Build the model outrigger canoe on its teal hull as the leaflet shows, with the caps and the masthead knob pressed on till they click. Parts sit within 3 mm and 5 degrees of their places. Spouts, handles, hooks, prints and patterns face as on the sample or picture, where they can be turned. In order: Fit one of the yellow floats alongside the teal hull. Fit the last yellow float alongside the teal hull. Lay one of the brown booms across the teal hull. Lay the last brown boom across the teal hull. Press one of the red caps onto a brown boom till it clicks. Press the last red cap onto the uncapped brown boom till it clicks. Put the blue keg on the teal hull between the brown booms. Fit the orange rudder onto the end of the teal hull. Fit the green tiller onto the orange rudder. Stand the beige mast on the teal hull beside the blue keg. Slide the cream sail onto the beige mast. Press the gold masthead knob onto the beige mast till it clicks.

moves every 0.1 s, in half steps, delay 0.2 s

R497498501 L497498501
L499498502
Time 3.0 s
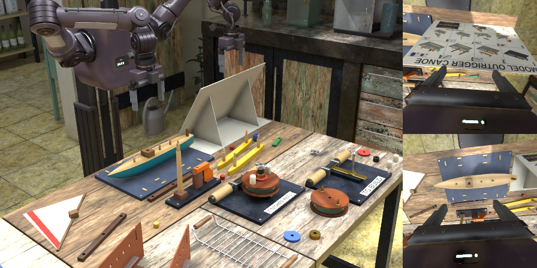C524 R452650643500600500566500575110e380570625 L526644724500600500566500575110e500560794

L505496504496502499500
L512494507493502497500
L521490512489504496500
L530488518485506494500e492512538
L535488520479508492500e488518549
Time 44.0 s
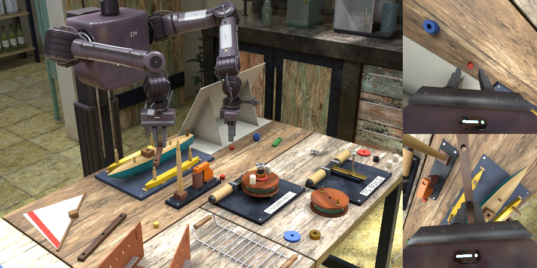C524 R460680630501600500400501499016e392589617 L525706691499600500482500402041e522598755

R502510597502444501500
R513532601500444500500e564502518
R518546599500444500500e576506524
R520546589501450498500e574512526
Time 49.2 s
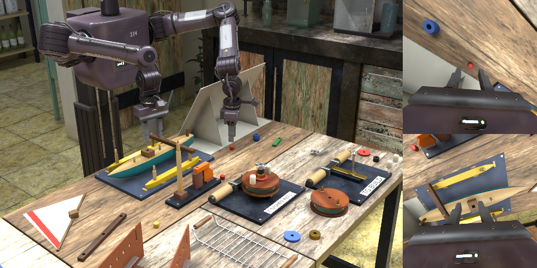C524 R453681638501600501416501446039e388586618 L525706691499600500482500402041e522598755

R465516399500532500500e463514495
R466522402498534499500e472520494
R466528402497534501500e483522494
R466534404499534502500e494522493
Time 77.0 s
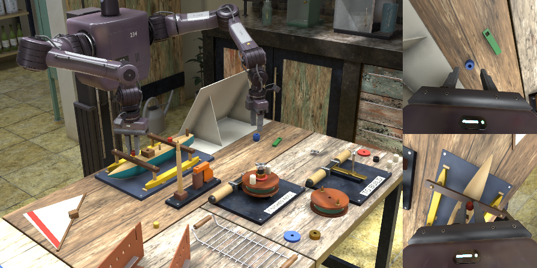C524 R437693635500600500402500519016e372595614 L551703710500600500533500406051e524603772

R497510501
R498510499
R500510500
R499510502
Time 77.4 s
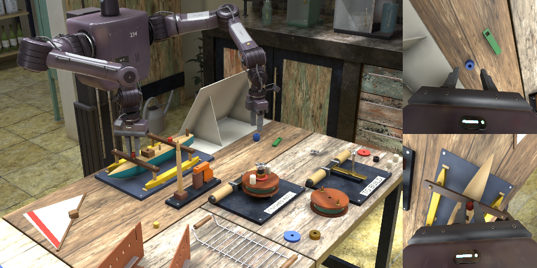C524 R437694635500600500402500519016e372595614 L551703710500600500533500406051e524603772

R497508503
R497498501
hold
R499500502
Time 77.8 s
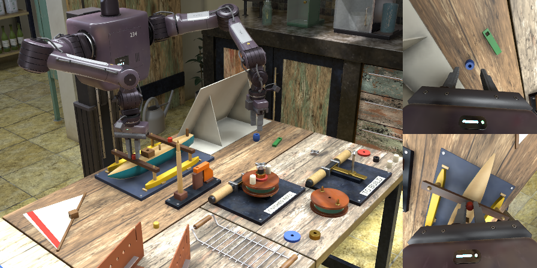C524 R437696634500600500402500519016e373596614 L551703710500600500533500406051e524603772

hold
hold
hold
R499504504
R499510504500498500500
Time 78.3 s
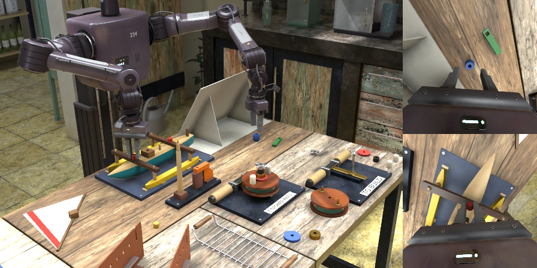C524 R437696634500600500402500519016e373596614 L551703710500600500533500406051e524603772

R497514503
R499518504
R499520504
R499522504
hold
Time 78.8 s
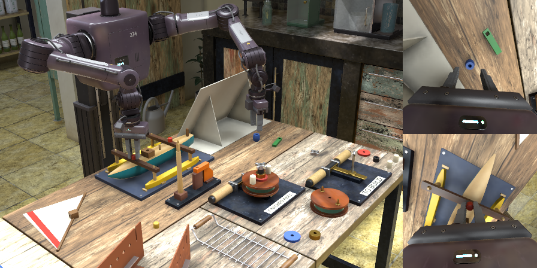C524 R437696634500600499402500518016e373596614 L550703710500600500533500406051e524603772

hold
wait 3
R497512503
R497502503501500498515
R497500503
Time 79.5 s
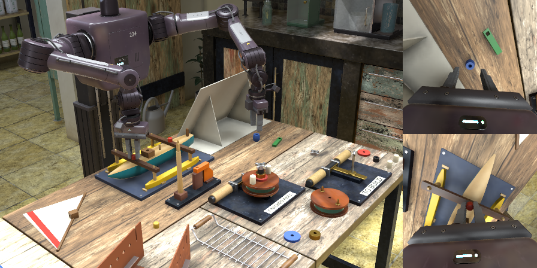C524 R437696634500600499402500518016e374596613 L550703710500600500533500406051e524603772

R499500504500500500500
hold
hold
hold
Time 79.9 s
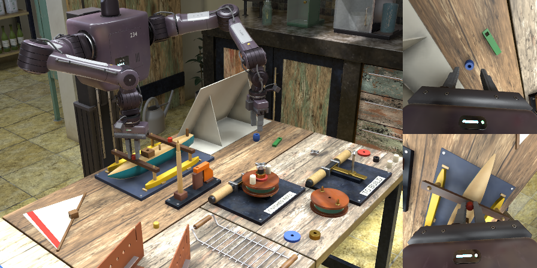C524 R437696635500600500402500518026e373597614 L551703710500600500533500406051e524603773

hold
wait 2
L497506501
L499516502
L499530502
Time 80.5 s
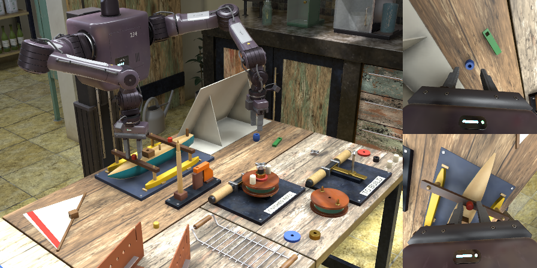C524 R437696635500600500402500518031e373597614 L551703710500600500533500406051e524603772

L499542502
L497544503
L497538501
R497498501 L499524502
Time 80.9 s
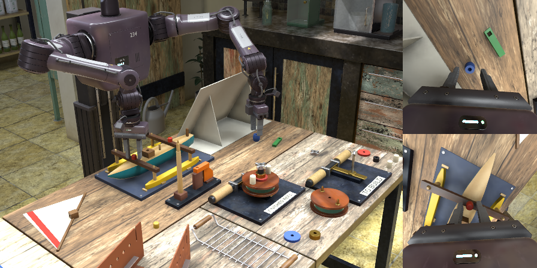C524 R437696635500600500402500518031e373597614 L551711710500600500533500406051e525607771

L497512501
L497504501
hold
hold
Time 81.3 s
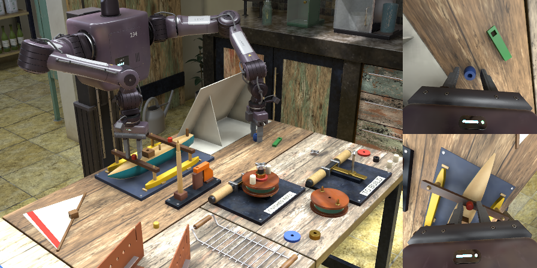C524 R437696635500600500402500518031e373597614 L551716710500600500533500406051e525609770

L497498501500500500460
L497498501500500500460
L497498501500500500460
hold
L499498502500500500460
L499498502500500500467
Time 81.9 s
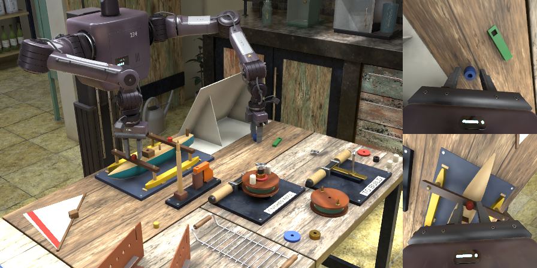C524 R437696635500600500402500518031e373597614 L551716710500600500533500406041e525609770

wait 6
L499500502
hold
hold
R498492499
R500484500500500500509
R501472503500498500500
